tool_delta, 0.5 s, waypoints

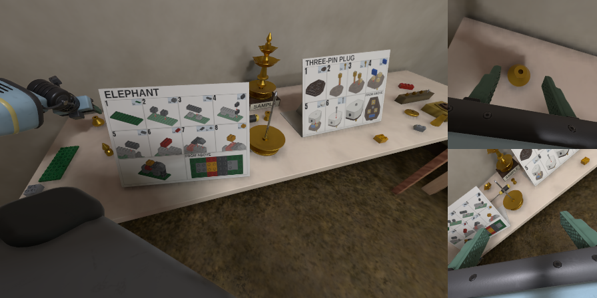R 300 62 89, -5 60 80, 96 24 -12, 110. L -563 404 602, -22 73 65, 95 0 32, 64. Base. Head 26 46. Camera 485, 0 72 70, 100 0 0

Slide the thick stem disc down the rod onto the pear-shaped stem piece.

R500500500 L476499561499500499500 B500500500
